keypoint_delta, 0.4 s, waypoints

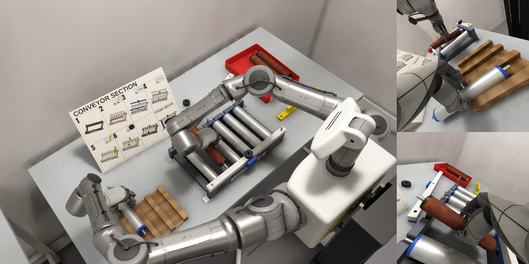R -7 1203 796, -1 98 20, 77 -12 63, 33, tips 14 25 134, 25 74 135, 7 75 135, -11 75 131. L -319 1257 540, 5 100 4, -76 6 -65, 31, tips 14 -25 134, 25 -72 135, 6 -72 136, -11 -69 132. Base. Camera 1303, -2 82 58, 100 3 0

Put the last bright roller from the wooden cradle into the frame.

R500467500511499510489502492t504543482i498477492m499487495r500493498 L489501513510499510487501490t500492498i500504499m500503499r500501500 B500500500
